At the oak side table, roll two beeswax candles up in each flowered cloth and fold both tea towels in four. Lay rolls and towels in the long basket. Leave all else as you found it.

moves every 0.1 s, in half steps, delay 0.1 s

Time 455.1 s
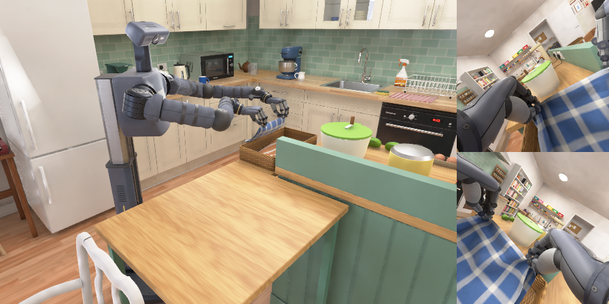C524 R545628624555583490580444478000t513539623i522546624m503548625r487547622l472549609e490599553 L576628656538583459438556556000t517465624i521451625m504457624r487453621l472451610e468602706

R523516475500504500500 L529516473e526508467
R520514481 L525514477499498499500e523506472
R515512486500502500500 L517512484e516504479
R509508492 L512508489500498500500e510504485
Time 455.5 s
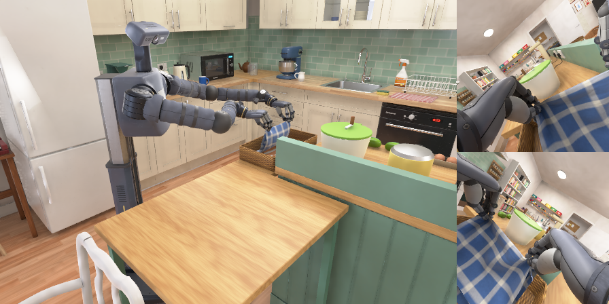C524 R550631619555583489579444476000t513539623i522546624m503548625r487547622l472549609e490600551 L581631651538583459438556555000t517465624i521451625m504457624r487453621l472451610e472603701

R504504496 L504504493
hold
L500500500
hold
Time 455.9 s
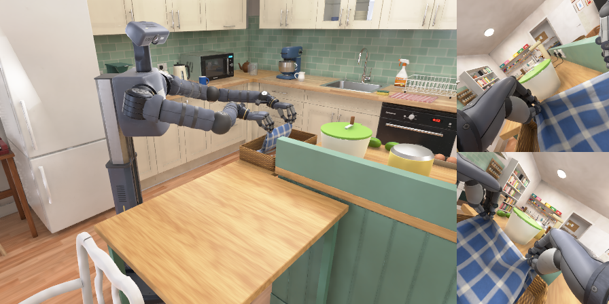C524 R551632618555583489579444475000t513539623i522546624m503548625r487547622l472549609e490600550 L583632649538583459438556555000t517465624i521451625m504457624r487453621l472451610e474603699

hold
hold
hold
R497498500
hold
R500500500
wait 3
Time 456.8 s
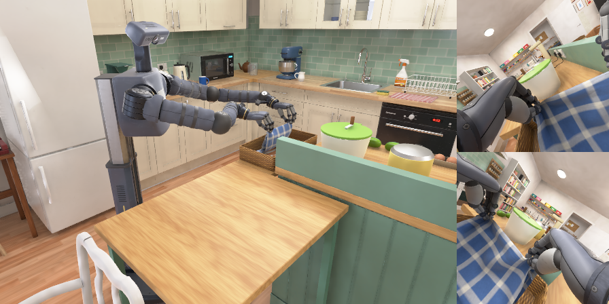C524 R551632618555583489579444475000t513539623i522546624m503548625r487547622l472549609e490600550 L583632649538583459438556555000t517465624i521451625m504457624r487453621l472451610e474604699

R503504497 L504504496500498500500
R507510493500502500500 L509510492
R512518486 L512518486501498501500
R516524485500502500500 L515522483501496501500
R517526484500502503500 L515524483501496501500
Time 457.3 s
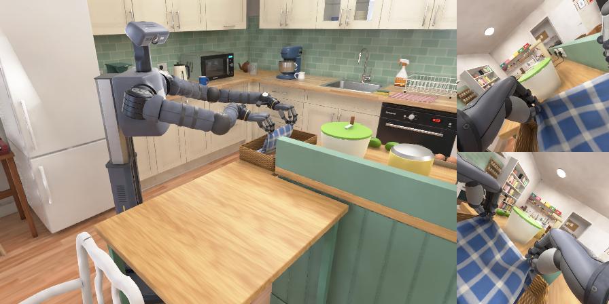C524 R553634617555583488579444475000t513539623i522546624m503548625r487547622l472549609e490601549 L584634648539583460437555554000t517465624i521451625m504457624r487453621l472451610e475604696

R515526486500502503500 L515526486501496501500
R515526486501504501500 L515526486501496501500
R513526488501502501500e499504499 L515526486503496503500
R513528488501502504500 L513528488
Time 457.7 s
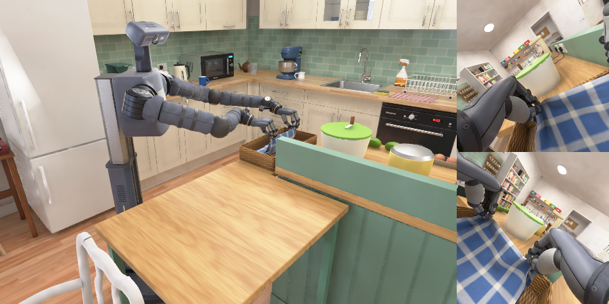C524 R557641613553584487579446472000t513539623i522546624m503548625r487547622l472549609e489604548 L588641644538584462434554553000t517465624i521451625m504457624r487453621l472451610e479606689

R513528488501502504500 L513528488503498503500
R512528489501502504500 L512530489503498503500
R512528489501502504500 L512526489503498503500
R510530490501502504500 L510530490504498504500
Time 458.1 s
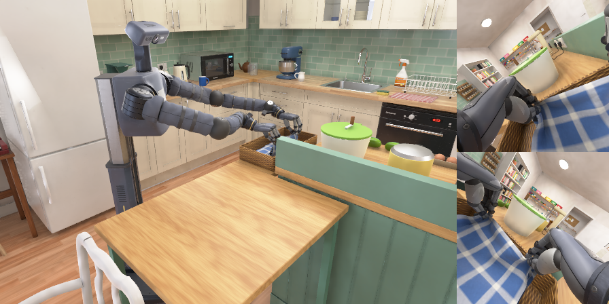C524 R559647610550586487581449471000t513539623i522546624m503548625r487547622l472549609e488606548 L591648642537586464432551553000t517465624i521451625m504457624r487453621l472451610e481607682

R509530492503502506500 L509528492504498504500
R507528493503502506500 L507528493504498504500
R504524496501502504500 L506526495504500504500
R503520497501502504500 L504520496503500503500
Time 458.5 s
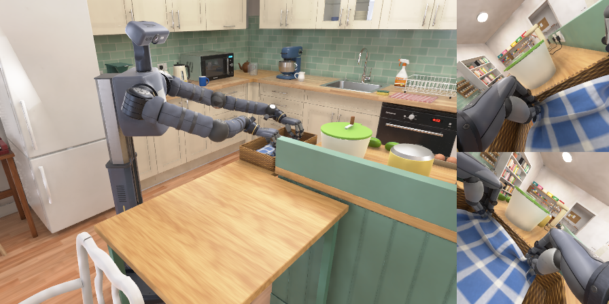C524 R561653609546588488582452469000t513539623i522546624m503548625r487547622l472549609e487608549 L593653640535588467430548553000t517465624i521451625m504457624r487453621l472451610e484607676

R503514497 L501514499503500503500
L500506500
hold
hold
